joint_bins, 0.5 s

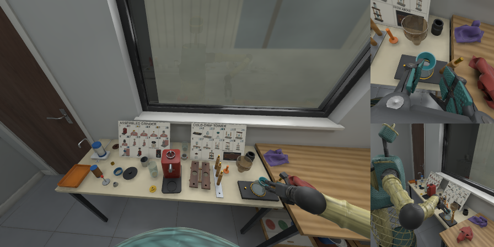R joints 101 78 51 137 31 53 75, 589 -339 166, 61 6 -79, 10 -99 0, 48. Torso joints 739. Base. Camera 134 23 842, 76 23 -60, 29 -96 0

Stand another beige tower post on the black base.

111 77 140 141 114 158 170 109 127 128 128 128
